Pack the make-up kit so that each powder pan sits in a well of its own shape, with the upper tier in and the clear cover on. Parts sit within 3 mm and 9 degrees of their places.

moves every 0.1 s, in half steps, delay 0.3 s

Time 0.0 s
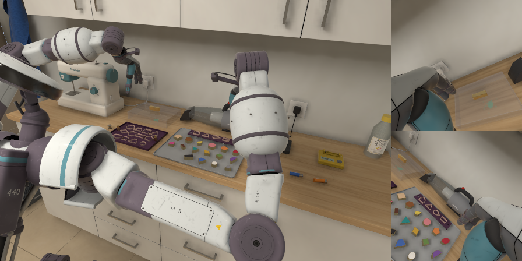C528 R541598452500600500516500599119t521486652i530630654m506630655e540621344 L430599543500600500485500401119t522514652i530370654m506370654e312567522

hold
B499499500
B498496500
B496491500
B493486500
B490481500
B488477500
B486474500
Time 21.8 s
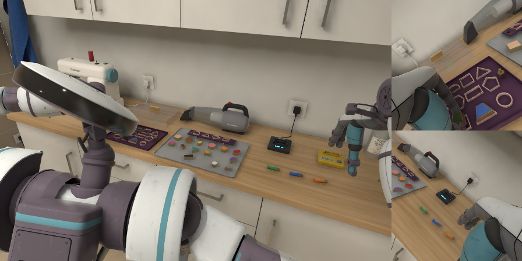C528 R611598399500600500516500599119t521486652i530630654m506630655e603623294 L422646510502600500462501408006t522461652i524424654m509444579e303590442

L500520500
L500520500
L500514500t503488497i502512497
L500506500t501496499i501504499
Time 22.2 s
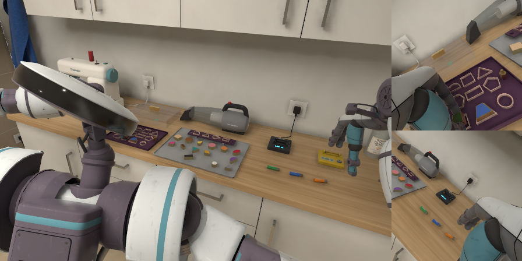C528 R611598399500600500516500599119t521486652i530630654m506630655e603623294 L422648509505600500464502407006t522461652i524424654m509444579e301591441

L500504500t500501500i500500499
Li500500499
L500500500t500501500i500499500
L500492500t500501500e504488500
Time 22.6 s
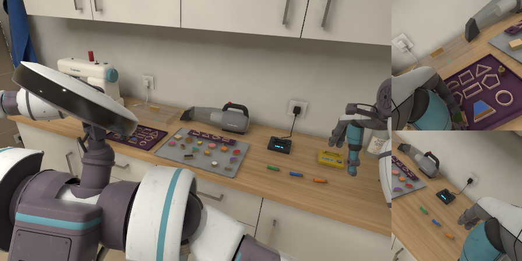C528 R611598399500600500516500599119t521486652i530630654m506630655e603623294 L422650509505600500464502407007t522461653i524423655m509444579e301593441

L503482501t500503500i500498500
L507466501i499498500
L514456501500502500500t500501500i500499500
L540464503499508503500t500504500i499495500m500501506
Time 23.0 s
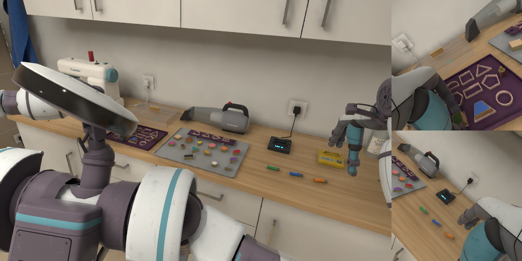C528 R611598399500600500516500599119t521486652i530630654m506630655e603623294 L422649509505600500464502407010t522463653i524422655m509444579e301592441

L568478508499514503500t500508500i499492500m500502509e551474547
L603490511501518502500t500507500i499492500m500502509e573472565
L624496513501522502500m500500508e587474573
L635500512501524502500e603478578
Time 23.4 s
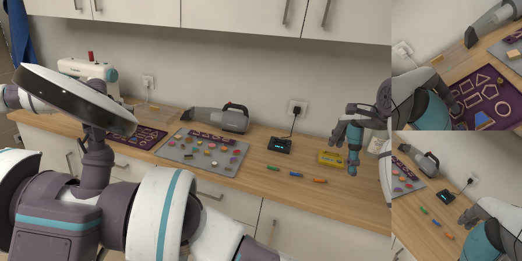C528 R611598399500600500516500599119t521486652i530630654m506630655e603623294 L427642510504600500460501408015t522467653i523418655m509445582e304589443

L636502513501524502500e608486575
L634502514503524501500m499500502e609490567
L631500514503524501500t500500501e607492560
L616498511503522501500e597490547
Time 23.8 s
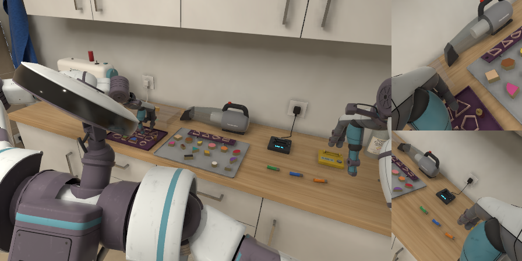C528 R611598399500600500516500599119t521486652i530630654m506630655e603623294 L452641512502600499447500415024t521472653i522412655m509445591e321583457

L596500508503518501500
L564502508502512499500
L537504505502508499500
L513508502
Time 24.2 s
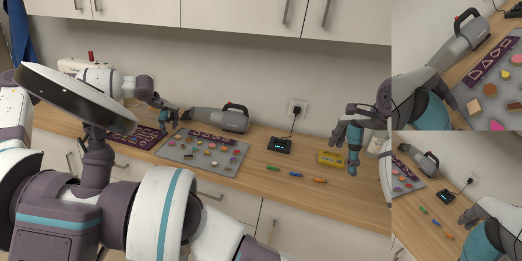C528 R611598399500600500516500599119t521486652i530630654m506630655e603623294 L477641514500600500434500425024t521473653i523412655m508446592e343581469

L504510500
hold
L500504500
hold
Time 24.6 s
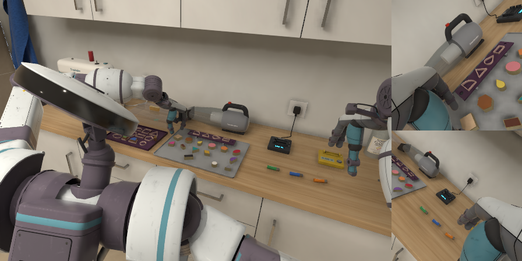C528 R611598399500600500516500599119t521486652i530630654m506630655e603623294 L484642515500600501430500428024t521472654i523412655m508446592e352581473

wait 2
L503508496499500498500
L506516494
L506530494
L503534498e502510503
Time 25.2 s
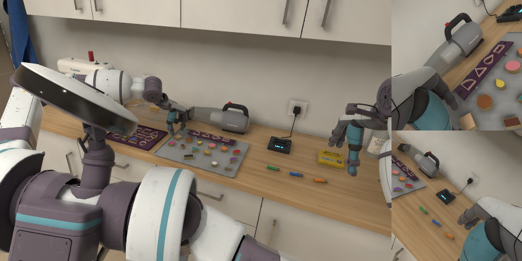C528 R611598399500600500516500599119t521486652i530630654m506630655e603623294 L484643515500600501431501428024t521472654i523412655m508446592e352582473

L500530500
L500514500t500497500i500501500
L500508500t500494500i500504500
L500504500
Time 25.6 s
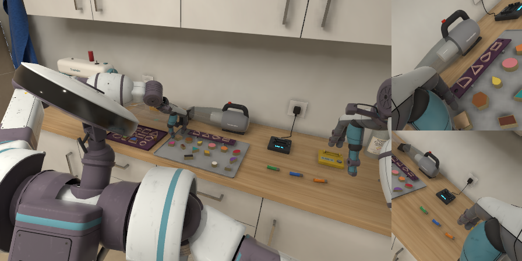C528 R611598399500600500516500599119t521486652i530630654m506630655e603623294 L485648514501600500430501428024t521472654i523412655m508446592e352585474

Lt500494500i500504500
Lt500495500i500504500
Lt500495500i501505500
Lt500497499i500503499
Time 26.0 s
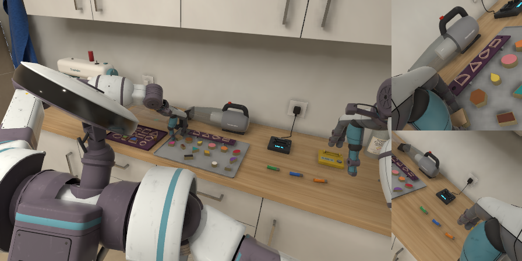C528 R611598399500600500516500599119t521486652i530630654m506630655e603623294 L485650514501600500430501428018t522468654i523414655m508446592e352585474

Lt500491497i501509498m500500497
L500500500t501484495i502515496m501500496
L500492500t502483495i503517496
L500482500t502483495m500500496
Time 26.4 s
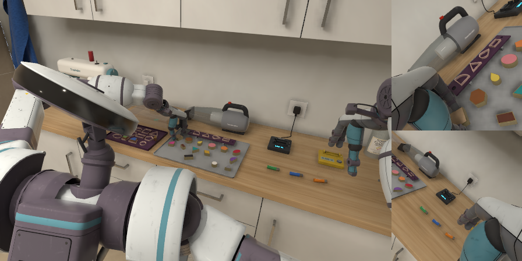C528 R611598399500600500516500599119t521486652i530630654m506630655e603623294 L485650514501600500431501428014t522465654i523416655m508446592e352585474

L496466500i502517495m500500496
L489456504500496500500m500500496
L467458511500492500500m500500496e475474484
L443470521500486500500
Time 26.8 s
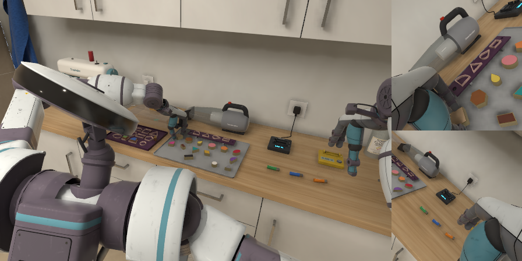C528 R611598399500600500516500599119t521486652i530630654m506630655e603623294 L485649514501600500431501428012t521463653i524417655m509446588e352585474

L412486531500478500500m500500496
L392496537498474501500e427506468
L383500540498472501500m500499497e424504462
L387498540500472500500e427502460
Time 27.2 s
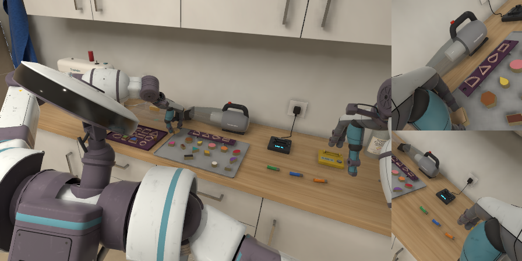C528 R611598399500600500516500599119t521486652i530630654m506630655e603622294 L479641516501600501434501425012t521464653i523417654m509445583e347581471

L402498534501474502500e439502465
L422502528499480503500e459504475
L451510518499486503500e473506485
L472518511e484510493
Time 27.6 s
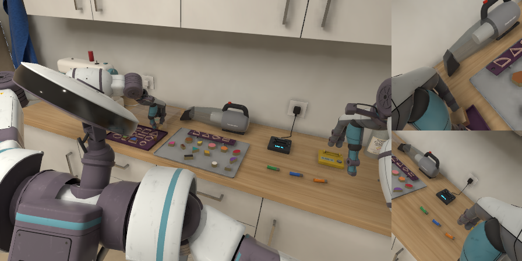C528 R611598399500600500516500599119t521486652i530630654m506630655e603623294 L459641523501600500448501415012t521464653i523417654m509445580e332582464

L489522504e495508498
L497522502e498508501
L500516500e501504502
L502510499
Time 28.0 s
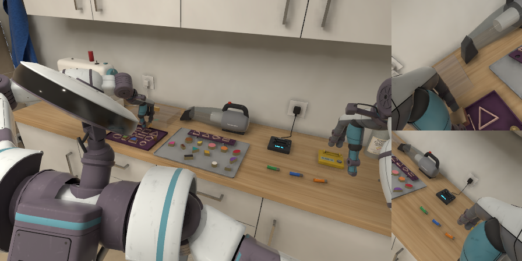C528 R611598399500600500516500599119t521486652i530630654m506630655e603623294 L445642528501600500459500409013t521464653i523417654m509444579e326584460

hold
hold
hold
L496500497501496497500
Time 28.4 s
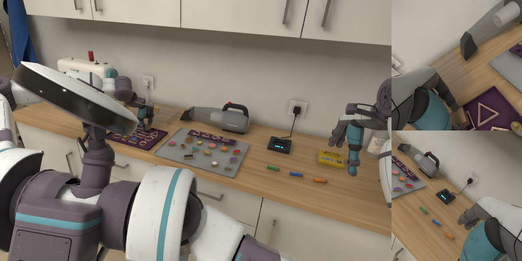C528 R611598399500600500516500599119t521486652i530630654m506630655e603623294 L444646529500600500459500409013t521464653i523417654m509444579e325585460

L494500497502494495500
L494502497503494496500
L497504499501496497500
L500512500
L501518502
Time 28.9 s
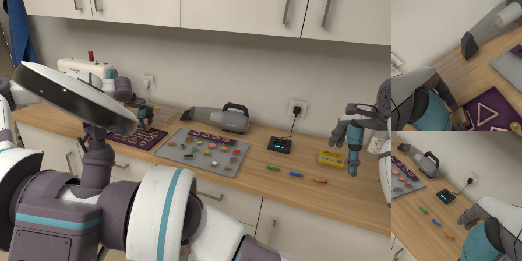C528 R611598399500600500516500599119t521486652i530630654m506630655e603623294 L444646528502600501461501408013t521464653i523417654m509444579e324585460

L500516500
L500510500t502487497i502513497m500500499
Lt501496499i501504499m500500499
L500504500t500501500i500499500m500500501
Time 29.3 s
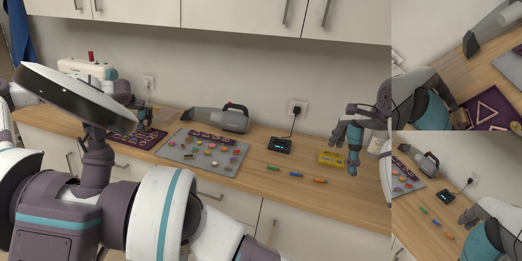C528 R611598399500600500516500599119t521486652i530630654m506630655e603623294 L443648528503600501463502407013t521464653i523417654m509444579e324587460

Lm500500501
Lt500501500
L500492500i500499500
L500484500t500503500i500497500
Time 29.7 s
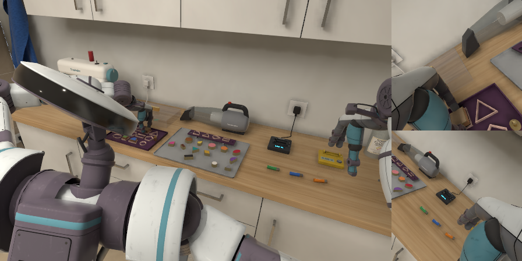C528 R611598399500600500516500599119t521486652i530630654m506630655e603623294 L443649528503600501463502407014t521465653i523416655m509444579e324587460

L503468498500502500500t500507500i499494500m500501504
L509460495500506500500t500504500i499498500m500501506e503478496
L526464493503520501500t500505500i499497500m500500507
L543476487501534502500i500499500m500500507
